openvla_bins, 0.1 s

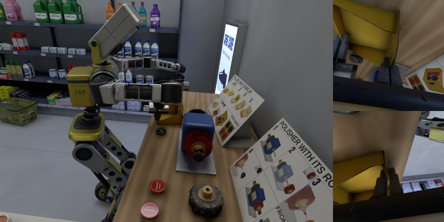R -56 43 1203, -12 62 77, -99 -1 -14, 7. L 84 -56 1225, 2 100 -6, 99 -1 12, 1. Base. Camera 600, 4 -90 -44

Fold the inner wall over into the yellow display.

128 128 128 128 128 128 19 128 128 128 128 128 128 32 128 128 128
